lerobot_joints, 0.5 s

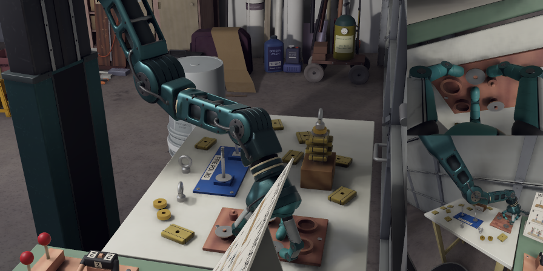R joints 18 25 64 -10 -51 -164, 560 -171 5, 1 0 -100, -87 50 -1, 46, tips 0 -31 136, 27 16 135, -27 16 136. Torso joints 729. Base. Camera 904 -974 647, -47 78 -42, 87 50 -5
{"j1.pos": 18.0, "j2.pos": 25.4, "j3.pos": 64.4, "j4.pos": -9.8, "j5.pos": -50.5, "j6.pos": -164.5, "grip.pos": 31, "thumb_x.pos": 0.0, "thumb_y.pos": -31.1, "thumb_z.pos": 135.9, "index_x.pos": 27.2, "index_y.pos": 15.7, "index_z.pos": 135.4, "middle_x.pos": -27.1, "middle_y.pos": 15.6, "middle_z.pos": 135.5, "t1.pos": 729.2, "forward.pos": 0.0, "left.pos": 0.0, "turn_left.pos": 0.0}

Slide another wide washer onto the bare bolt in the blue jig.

{"j1.pos": 18.1, "j2.pos": 25.5, "j3.pos": 63.9, "j4.pos": -9.6, "j5.pos": -50.4, "j6.pos": -164.6, "grip.pos": 25, "thumb_x.pos": 0.0, "thumb_y.pos": -27.4, "thumb_z.pos": 136.4, "index_x.pos": 23.0, "index_y.pos": 13.6, "index_z.pos": 136.1, "middle_x.pos": -23.1, "middle_y.pos": 13.6, "middle_z.pos": 136.2, "t1.pos": 728.8, "forward.pos": 0.0, "left.pos": 0.0, "turn_left.pos": 0.0}
